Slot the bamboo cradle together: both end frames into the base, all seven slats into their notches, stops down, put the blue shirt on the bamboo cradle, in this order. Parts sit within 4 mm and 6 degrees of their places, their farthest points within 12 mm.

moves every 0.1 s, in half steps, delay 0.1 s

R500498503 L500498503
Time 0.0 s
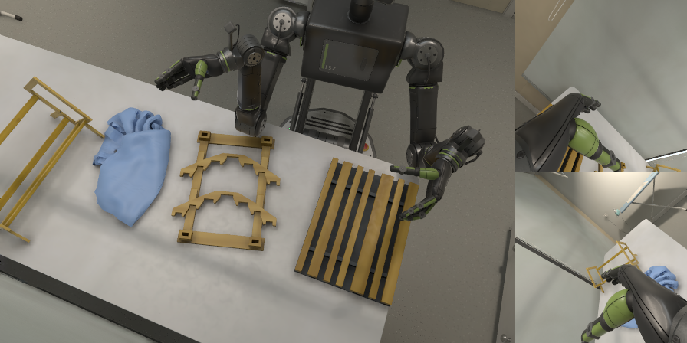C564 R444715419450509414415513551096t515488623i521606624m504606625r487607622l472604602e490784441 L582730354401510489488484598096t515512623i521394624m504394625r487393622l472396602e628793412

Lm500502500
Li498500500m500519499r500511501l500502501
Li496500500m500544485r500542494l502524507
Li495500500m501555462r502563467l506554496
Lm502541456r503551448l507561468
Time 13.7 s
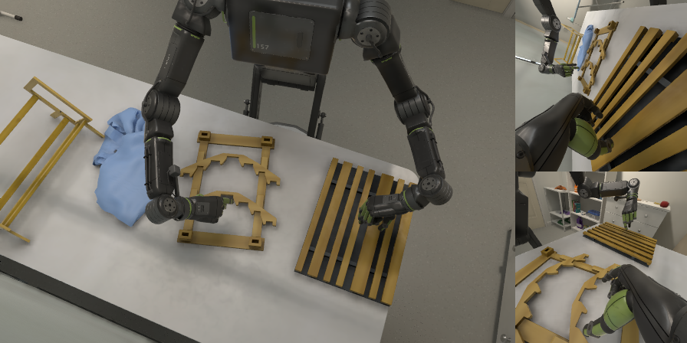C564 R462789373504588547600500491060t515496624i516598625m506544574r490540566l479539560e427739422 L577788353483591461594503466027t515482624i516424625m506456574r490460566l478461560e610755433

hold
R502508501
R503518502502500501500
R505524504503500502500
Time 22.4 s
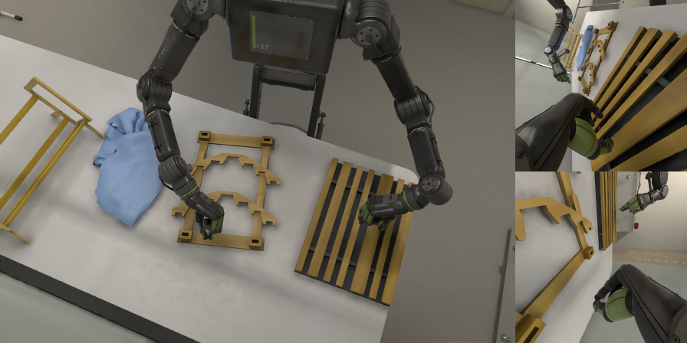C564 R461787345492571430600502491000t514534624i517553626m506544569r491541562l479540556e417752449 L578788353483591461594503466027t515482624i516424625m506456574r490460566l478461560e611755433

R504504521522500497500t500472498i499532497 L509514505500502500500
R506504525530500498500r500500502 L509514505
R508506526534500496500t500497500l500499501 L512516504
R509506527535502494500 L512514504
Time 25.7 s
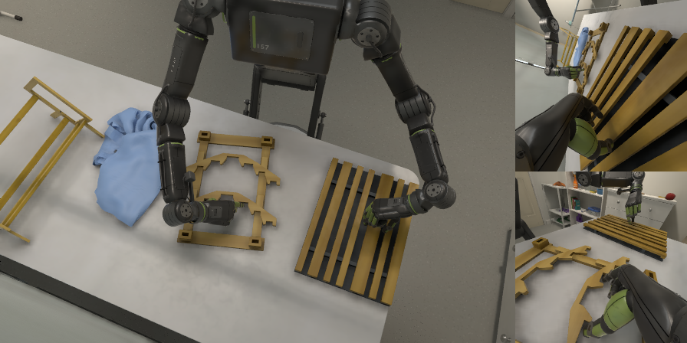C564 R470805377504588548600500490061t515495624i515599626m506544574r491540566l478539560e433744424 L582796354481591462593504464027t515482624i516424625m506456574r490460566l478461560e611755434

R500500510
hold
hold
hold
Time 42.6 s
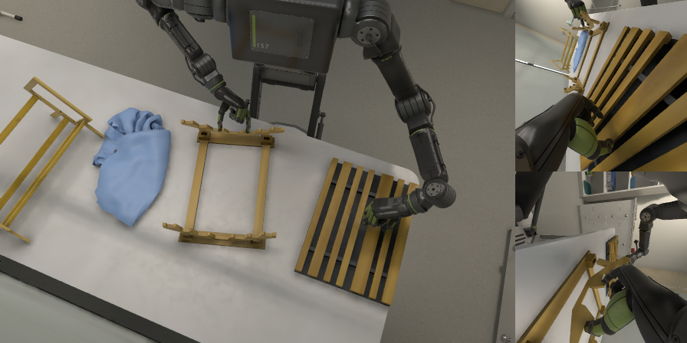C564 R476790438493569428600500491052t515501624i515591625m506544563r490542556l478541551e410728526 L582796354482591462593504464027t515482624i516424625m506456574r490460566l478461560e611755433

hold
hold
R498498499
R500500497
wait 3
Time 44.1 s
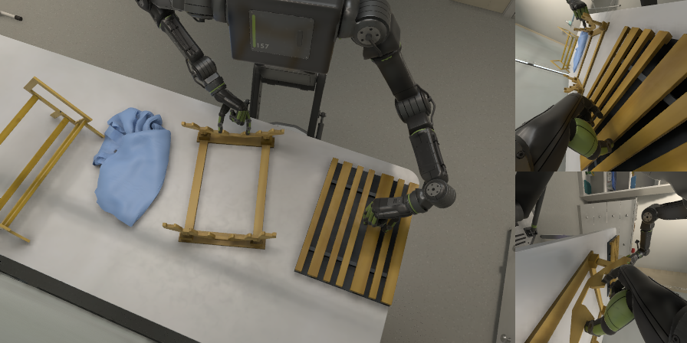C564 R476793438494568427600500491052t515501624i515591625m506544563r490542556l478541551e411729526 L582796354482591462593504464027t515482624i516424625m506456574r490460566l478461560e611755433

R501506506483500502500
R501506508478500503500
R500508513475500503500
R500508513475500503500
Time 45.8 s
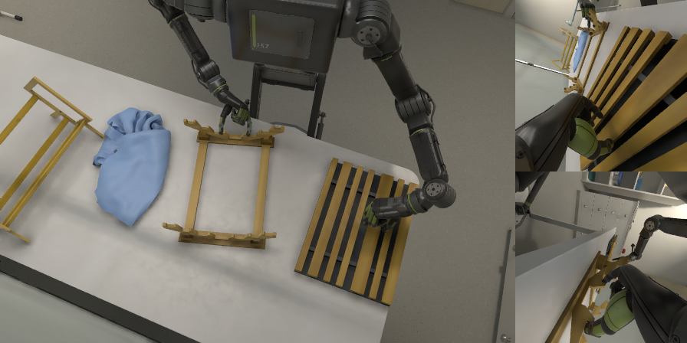C564 R477799440492547412600500491055t514498624i514593625m506544563r490541556l478541551e419731532 L582795354482591462593504464027t515482624i516424625m506456574r490460566l478461560e611755433

Rt501495500i501507500m500500506r500499503l500499503
Rm500500506r500499507l501498506
Rm500500506l500499503
Rl500500503
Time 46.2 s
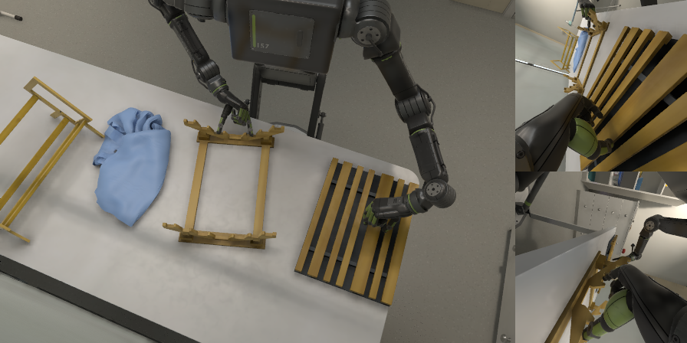C564 R477799440493547412600500491067t514491624i515602625m506544569r490540560l478540554e419731532 L582795354482591462593504464027t515482624i516424625m506456574r490460566l478461560e611755433

Rm500500503r500500502l500500502
Rr500500502
Rr500500502
Rl501500501
hold
R499498502 L498500499
R500494510l500500501 L498508499
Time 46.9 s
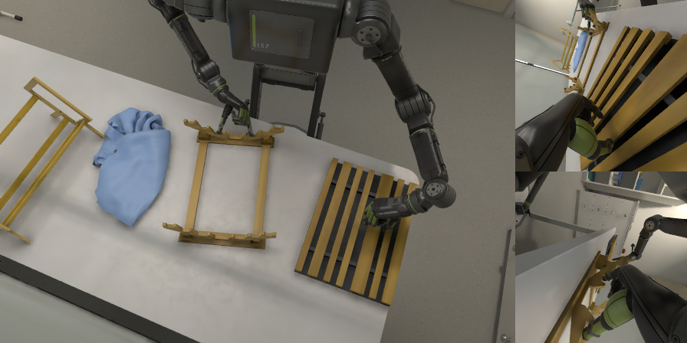C564 R477799440493547412600500491066t515492624i515602625m506543574r490540566l479539559e419731532 L582795354482591462593504464027t515482624i516424625m506456574r490460566l478461560e611755433

R501486516 L497518498500500497500
R500468510510500500500 L497520498
R497452498521502499500 L498516499
R488456466528502496500 L497514500
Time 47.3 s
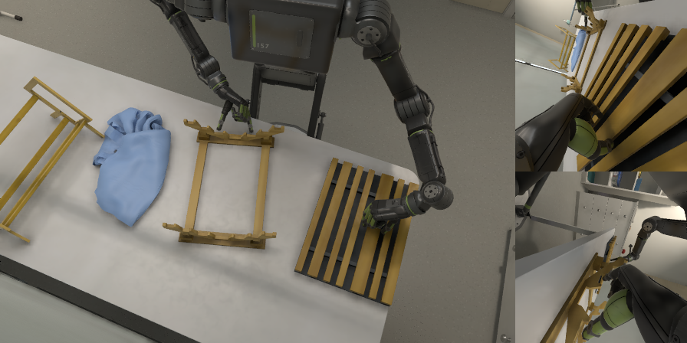C564 R477795443492550414600500491066t515492624i515602625m506543574r490540566l479539560e418727534 L582799354483591462593503464027t515482624i516424625m506456574r490460566l478461560e610755433

R478468433534500496500 L496512502
R471480412538500494500e434544399 L496508499
R465490408539502495500e449550393 L496506499t500499500i499505500
R455492407538502496500e455542385
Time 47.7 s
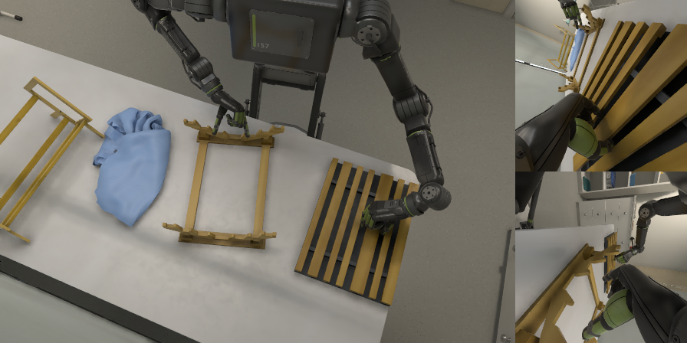C564 R473789431493570429600500490066t515492624i515602625m506543574r490540566l479539560e407731520 L582801354483591462593503464027t515482624i516424625m506456574r490460566l478461560e610756433

R447490411537504498500e457524386 Li500505500
R430488421533508500500e461502400 Li500505500
R416486433529510502500e467488424 Li500503500
R408486449524514505500e471476450 Lt500493499i500506499m500500499r500500499l500500499
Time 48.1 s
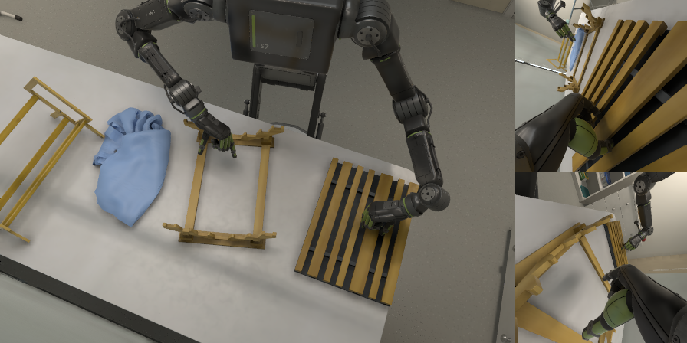C564 R461788412492587451599502487066t515492624i515602625m506543574r490540566l479539560e398736496 L581802354483591462593503464025t515482624i515429626m506456574r490460566l478461560e609756434

R402486463517516508500e473468469 L499496502t501486498i502512497m500500497r500500497l501500497
R398488472514516508500 L499488502t501481496i502517495
R396490481511518509500 L495476504m500500497r500500497l501499497
R396492491506520505500 L481458508t501481496i502517496m500500497r500500497l501499498
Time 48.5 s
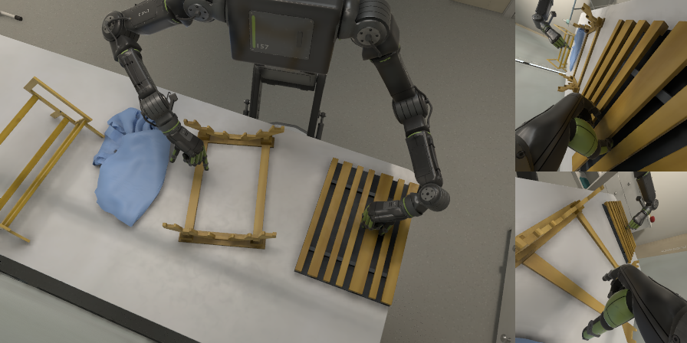C564 R440786403482592466597510477066t515492624i515602625m506543574r490540566l479539560e391730488 L581801354483591462593503464022t515480624i515431625m506456572r490460564l479461557e610756434

R395494502503522502500t500506500i500494500 L465444513m500500497l500500498e495504509
R395498515500524500500t500512500i500488500 L445440523500498500500m500500497r500500497l500500498
R399500523494524498500t500511500i500488500 L430442529502496501500
R423500524492518497500t500510500i500488500 L438458525t501482496m500500497r500499497l500499498
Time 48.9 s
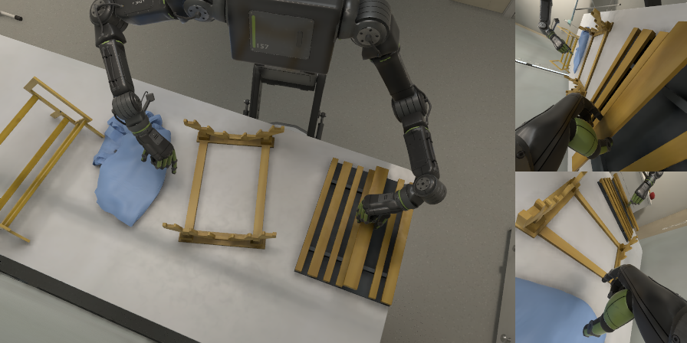C564 R416786403476593473592513462056t515498625i515595626m506543574r490540566l479539560e386716492 L574791356483591462593502465022t515480624i515430626m506456568r490460561l479460555e609757436

R447498520494514498500t500511500i500494500e484420498 L453474519499498502500
R462500514494512498500t500505500i500495500e494456505 L461482515499496502500m500500497r500499498l500499498
R463500515494510498500t500503500i500496500e510510530 L465482513
R456502521494512498500t500499500i500499500e521540551 L457480517500496500500i502518495m500499498r500499498
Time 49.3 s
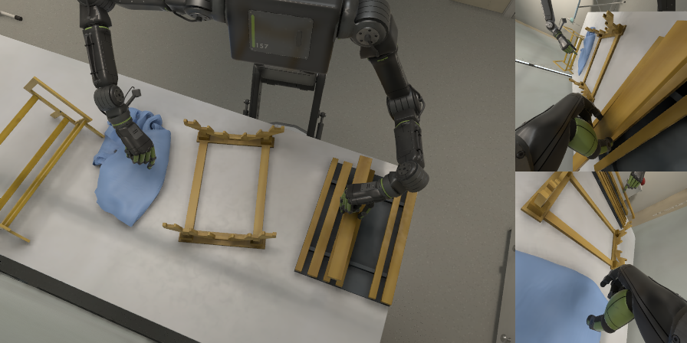C564 R402786407475592471586509450038t515510625i515584625m506543574r490540566l479539560e383701494 L562784361484591461594503467022t515480624i515430626m506456565r490459558l478459552e606759438

R444502530492516497500t500505500i500495500r500500499l500500499e531550562 L434474527500494500500
R442502533491518495500t500499500i500499500r500500501l500499500 L413470534500494500500
R455502529492514497500t500506499i500493499m500500499r500500499l500500499 L404470537499494502500r499498499l500499499e454522505
R475500516496508499500t500501500i500501500m500500501r500500501l501500501 L401476537500492503500e446524504
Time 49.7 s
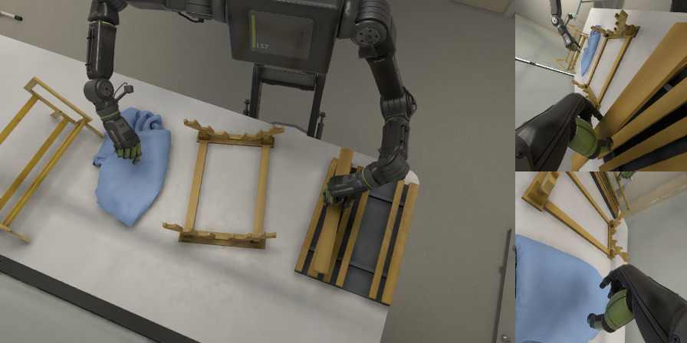C564 R391787412474592469581503441034t515512625i515580625m506543574r490540566l478539559e389711507 L548779366486591461596502471022t515480624i514430625m506455563r490458556l478459551e601762439

R491498505 L404480537502492501500e443522502
Rm500500501 L405484535500492500500e440520502
R503498500500500500500 L404488537500492500500e435518506
L402490538500492500500e440514502
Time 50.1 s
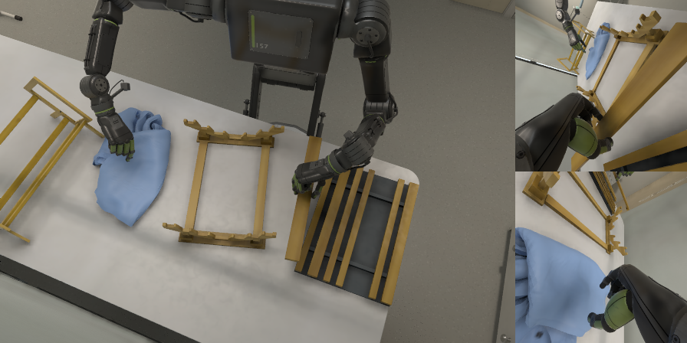C564 R387787414474591468578501438033t515513625i515580625m506543575r490540567l479539560e392714510 L526775374488591460597503477022t515480624i514430625m506455563r489457556l478458551e588767439

L402494538499492502500e463504489
L402500538499492502500e479498474
R504498501 L404506537502492501500e481494463
L404514537502492501500e475494461
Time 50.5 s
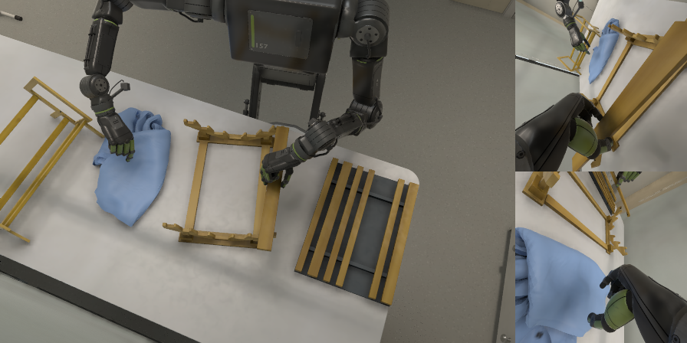C564 R387787414474591468578501438034t515513625i515580625m506543575r490540567l479539560e392714510 L503774381491591459599502484022t515480624i514430625m506455563r489457556l478458551e579768436

L406522537499494502500e471492462
L410532535499496502500e469490461
L417548532e468492470
L431560528502498501500e465500496
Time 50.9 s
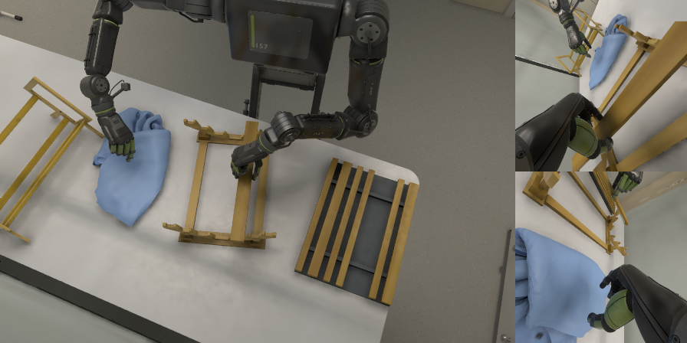C564 R387787414474591468578501438034t515513625i515580625m506543575r490540567l479539560e392714510 L482778389493591458599503489022t515480624i514430625m506455563r489457556l478458551e573767428

L454566520
L475560513
L492546507
L500526503
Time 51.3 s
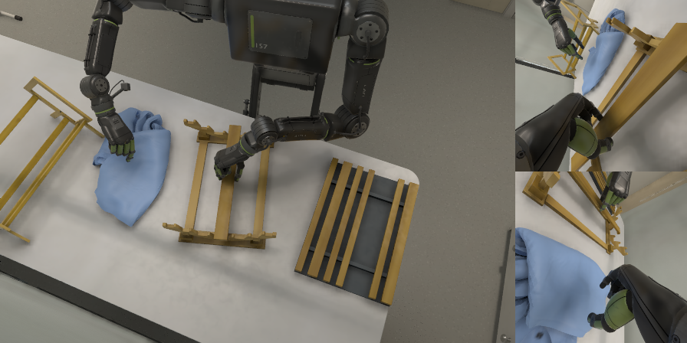C564 R387787414474591468578501438034t515513625i515580625m506543575r490540567l479539560e392714510 L470792393493591459599503490022t515480624i514430625m506455563r489457556l478458551e567767429

L503512500
L503502500
hold
hold
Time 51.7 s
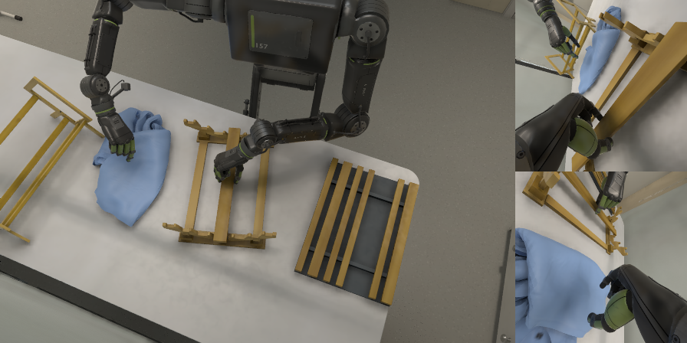C564 R387787414474591468578501438034t515513625i515580625m506543575r490540567l479539560e392714510 L470795393493591459599503490022t515480624i514430625m506455563r489457556l478458551e568767430

Lt499482496i503518495
hold
R504496501 L506498499
hold
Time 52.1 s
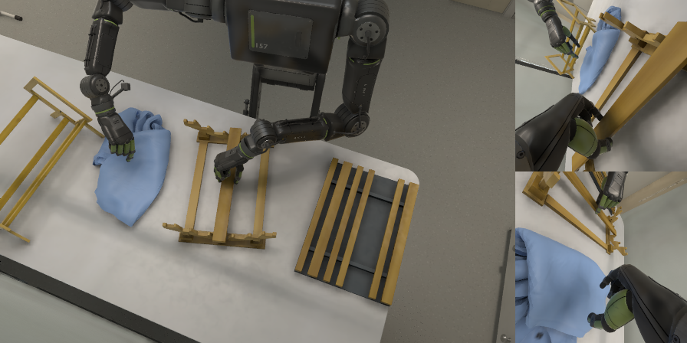C564 R387787414474591468578501438034t515513625i515580625m506543575r490540567l479539560e392714510 L470795393493591459599503490022t514480624i515430625m506455563r489457556l478458551e568767430

hold
Lt502482496
hold
hold
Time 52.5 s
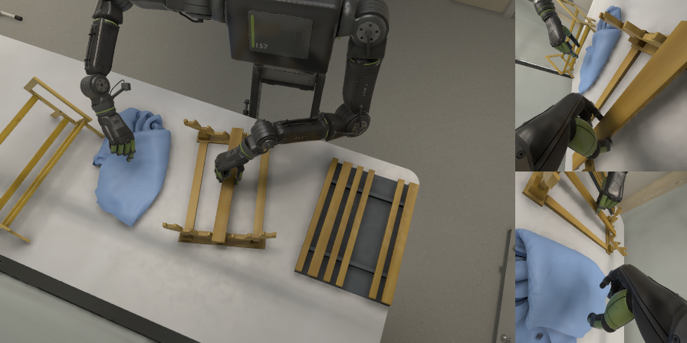C564 R387787414474591468578501438034t515513625i515580625m506543575r490540567l479539560e392714510 L470795393493591459599503490022t514480624i515430625m506455563r489457556l478458551e568767430

L502502504497498500500
L503508510493494502500
L503512510495494504500
L502516507
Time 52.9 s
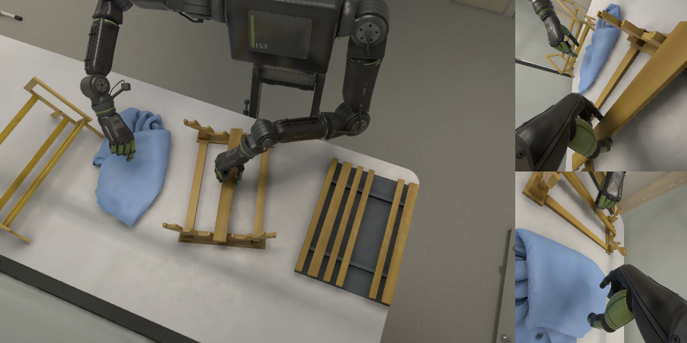C564 R387787414474591468578501438034t515513625i515580625m506543575r490540567l479539560e392714510 L470797394493590457600504492022t514480624i515430625m506455563r489457556l478458551e569768432

L501514498497500500500
L502508494
L502504494500500500500
L502504497503500500500
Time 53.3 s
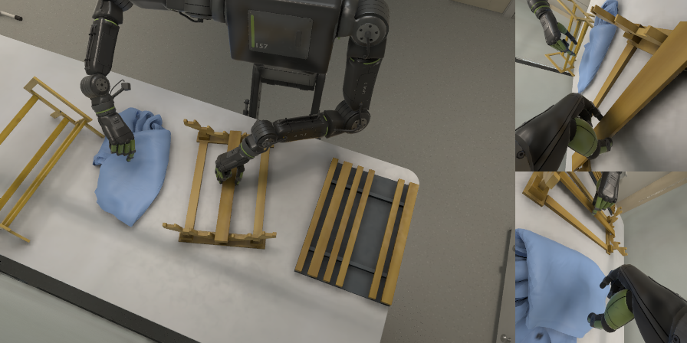C564 R387787414474591468578501438034t515513625i515580625m506543575r490540567l479539560e392714510 L470800394493589455600504493022t514480624i515430625m506455563r489457556l478458551e569768434

L502506501503500500500
L503508502503500500500t502484497i503516496
L503504502503500500500t501493499i501507499
Lt500501500i500499500
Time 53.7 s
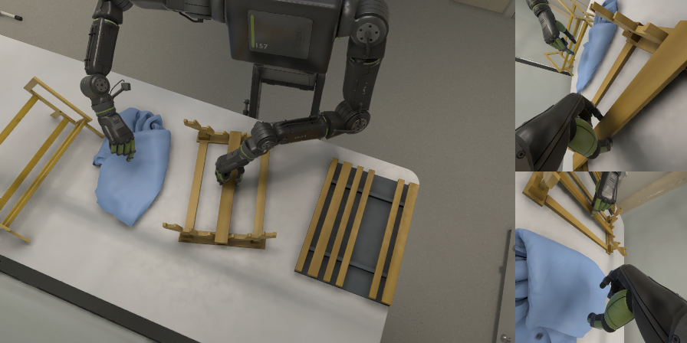C564 R387787414474591468578501438034t515513625i515580625m506543575r490540567l479539560e392714510 L470801394493590457600504493022t514480624i515430625m506455563r489457556l478458551e569768433

Lt499503500i499498500
Lt500504500i500496500
Lt500505500i500494500m500501504r500501502l500501501
Lt501501500m500500506r500502506l501503503
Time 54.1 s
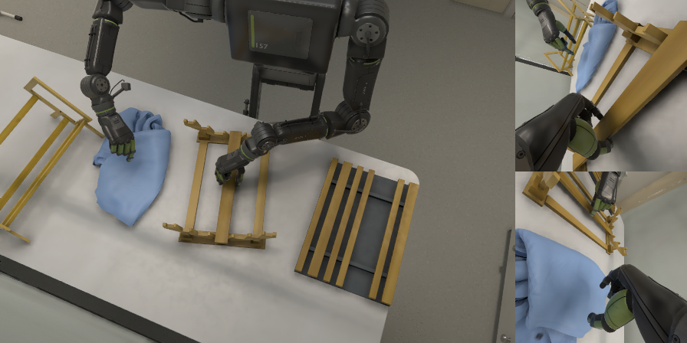C564 R387787414474591468578501438034t515513625i515580625m506543575r490540567l479539560e392714510 L470801394493590457600504493026t514482624i515427626m506455563r489457556l478458551e569768433

Li500498500m500500506r500501504l501502504
Lm500500506r501503504l501501506
Lm500501505r501502504
Ll500500504
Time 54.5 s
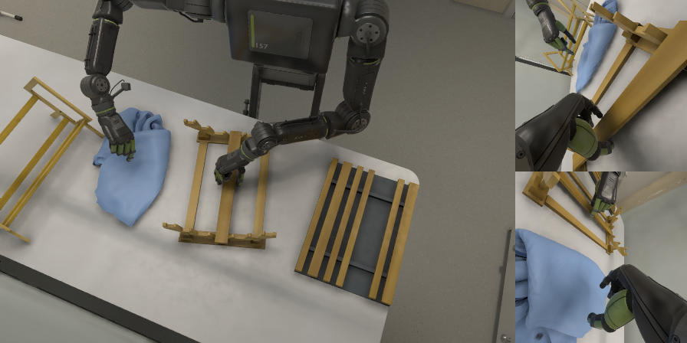C564 R387787414474591468578501438034t515513625i515580625m506543575r490540567l479539560e392714510 L470801394493590457600504493029t515484624i515423626m506456570r490459561l478460555e569768433

Lr500500502
Lm500500501r500500502
hold
L503492500r499499502l501501501
L507482498t500498500i500504500
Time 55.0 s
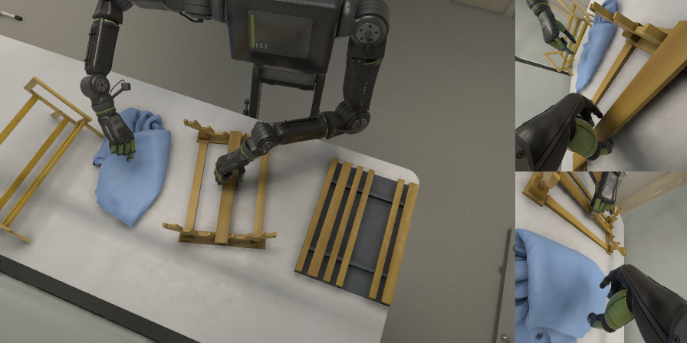C564 R387787414474591468578501438034t515513625i515580625m506543575r490540567l479539560e392714510 L470801394493590457600504493029t515484624i515423626m506456574r491461565l478460559e569768433

L522470491t500495500i500506500
L542460484500502500500
L567460476500506500500t500496500
L586466467500508500500t500497500i500505499
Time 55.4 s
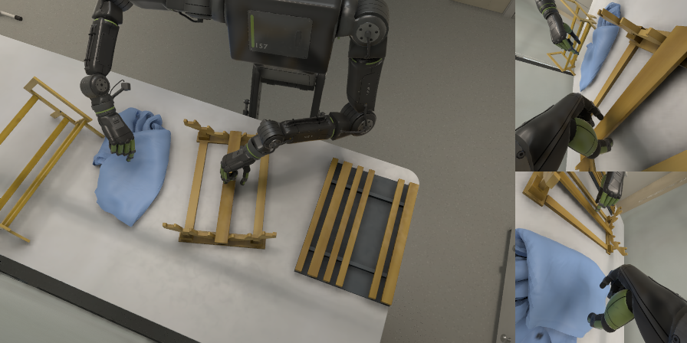C564 R387787414474591468578501438034t515513625i515580625m506543575r490540567l479539560e392714510 L477794392493590457600504491022t515479624i515428626m506456574r490460566l479461560e573768431

L596472463500510500500t501500500i500501500
L601478464502512501500t500499500
L602486462503514500500i500499500
L602490462501514498500e595446482
